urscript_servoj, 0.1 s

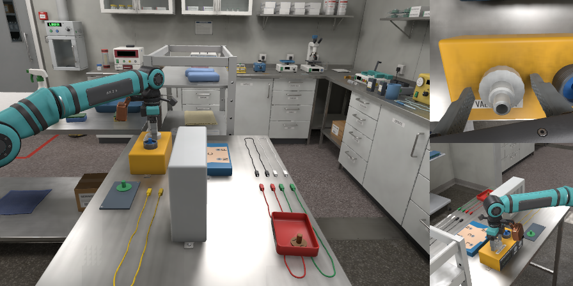R joints -44 31 54 0 95 -140, 701 624 984, 0 0 -100, 8 -100 0, 78. Base. Camera 763 -503 1398, 15 91 -38, 99 -16 2
servoj([-0.7727, 0.5467, 0.9435, -0.0008, 1.6493, -2.4467])
rq_move(74)
set_base([0.000, 0.000, 0.0000])

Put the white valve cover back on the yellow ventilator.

servoj([-0.7729, 0.5452, 0.9545, -0.0002, 1.6393, -2.4465])
set_base([0.000, 0.000, -0.0001])
